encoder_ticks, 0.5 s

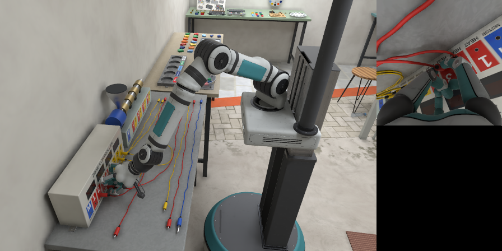R joints -38 56 91 84 -26 -52, 678 349 46, 68 -1 -73, 73 -1 68, 38, tips 0 28 100, 14 -2 144, 16 22 107, -17 21 107, -11 -1 143. Torso joints 736. Base. Camera 290 1096 872, 9 -82 -56, -99 -11 0
1614,2683,3087,2998,1755,1456,38,0,28,100,14,-2,144,16,22,107,-17,21,107,-11,-1,143,736,0,0,2048

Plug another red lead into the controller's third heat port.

1622,2694,3063,3018,1761,1426,38,0,28,100,-4,0,133,16,21,108,-16,22,108,6,0,133,736,0,0,2048
